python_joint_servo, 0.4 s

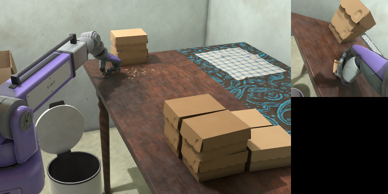R joints -52 94 100 -15 -59 25, 501 527 744, 2 1 -100, 86 51 2, 0, tips 17 40 102, 20 53 102, 7 33 81, -8 30 74, -17 31 65. Torso joints 402. Camera 128 -1012 1424, 30 84 -44, 94 -33 1
arm.servo_j([-0.903, 1.643, 0.100, -0.268, -1.024, 0.440])
arm.gripper.move(0.000)
arm.move_thumb(0.017, 0.040, 0.102)
arm.move_index(0.020, 0.053, 0.102)
arm.move_middle(0.007, 0.033, 0.081)
arm.move_ring(-0.008, 0.030, 0.074)
arm.move_little(-0.017, 0.031, 0.065)
torso.move(0.402)

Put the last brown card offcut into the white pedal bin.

arm.servo_j([-0.904, 1.674, 0.101, -0.264, -1.054, 0.430])
arm.move_thumb(0.019, 0.051, 0.097)
arm.move_index(0.022, 0.042, 0.095)
arm.move_middle(0.007, 0.031, 0.075)
arm.move_ring(-0.008, 0.028, 0.067)
arm.move_little(-0.016, 0.030, 0.059)
